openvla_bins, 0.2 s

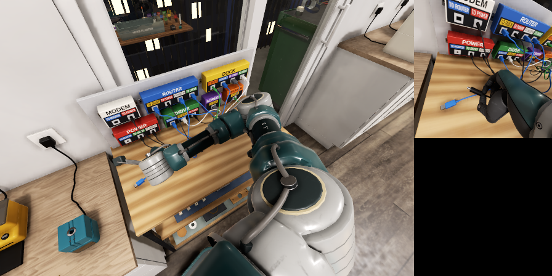R -205 110 656, -29 59 75, 1 -79 62, 0, tips 17 38 105, 19 53 106, 6 45 62, -10 42 56, -22 41 51. Base. Head -46 52. Camera 671, 0 -62 -79

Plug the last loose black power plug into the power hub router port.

117 127 133 129 145 152 0 128 128 128 128 128 128 128 128 128 128 128 128 128 128 128 128 128 128 128 128
